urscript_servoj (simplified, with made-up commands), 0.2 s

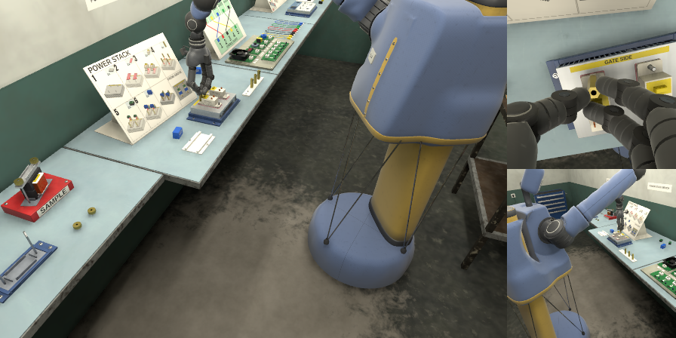R joints 123 23 -128 98 -63 27 -67, 806 -126 928, 0 0 -100, -67 -74 0, 0, tips 0 -13 175, 15 14 178, -15 1 174. Torso joints 560. Base. Camera 752 1184 1579, -10 -77 -63, -99 11 3
servoj([2.1502, 0.4077, -2.2261, 1.7095, -1.0993, 0.4679, -1.1718])
rq_move(255)
set_thumb([0.000, -0.013, 0.175])
set_index([0.015, 0.014, 0.178])
set_middle([-0.015, 0.001, 0.174])
set_torso([0.560])
set_base([0.000, 0.000, 0.0000])

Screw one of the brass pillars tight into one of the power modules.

servoj([2.1102, 0.4214, -2.1614, 1.6910, -1.1701, 0.4410, -0.7414])
set_thumb([0.000, 0.002, 0.168])
set_index([0.015, -0.003, 0.171])
set_middle([-0.015, -0.003, 0.172])
set_base([0.000, 0.000, -0.0001])
